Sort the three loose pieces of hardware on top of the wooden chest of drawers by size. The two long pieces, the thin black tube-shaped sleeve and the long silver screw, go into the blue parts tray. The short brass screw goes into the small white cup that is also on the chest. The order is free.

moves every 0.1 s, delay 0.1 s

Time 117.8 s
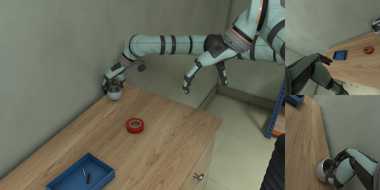C537 R471674488500600500402500478005t515527590i515552591m506536560e567633502 L537608401500600500598500522080t513510603i518411604m503410605e589576337

hold
hold
R502491499
R502483500t500497500i499503500
R502475500t500493500i499507500
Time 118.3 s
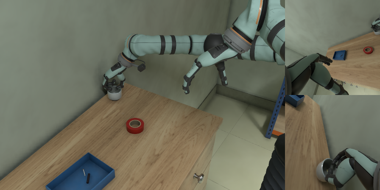C537 R471673488500600500402500478005t514527590i515552591m506536562e567633502 L537608401500600500598500522080t513510603i518411604m503410605e589576337

R502468499
R502460498
R502455499e496477498
R502458499
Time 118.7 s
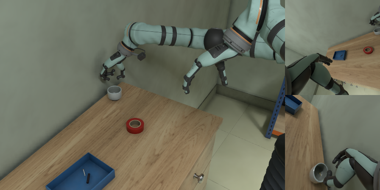C537 R471660488500600500402500478015t514520590i514559591m506536562e566627502 L537608401500600500598500522080t513510603i518411604m503410605e589576337

R502464499
R502472499
R502481499
R502489499
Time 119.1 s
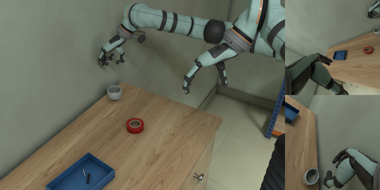C537 R472645488500600500402500478015t514520590i514559591m506536562e565619502 L537608401500600500598500522080t513510603i518411604m503410605e588576337

hold
hold
hold
hold
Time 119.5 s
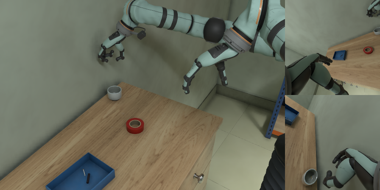C537 R472643488500600500402500478015t514520590i514559591m506536562e565618501 L537608401500600500598500522080t513510603i518411604m503410605e588576337

hold
hold
hold
hold
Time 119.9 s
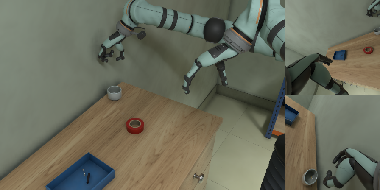C537 R472643488500600500402500478015t514520590i514559591m506536562e565618501 L537608401500600500598500522080t513510603i518411604m503410605e589576337

hold
hold
hold
hold
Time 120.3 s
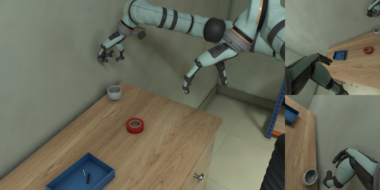C537 R472643488500600500402500478015t514520590i514559591m506536562e565618501 L537608401500600500598500522080t513510603i518411604m503410605e589576337

done
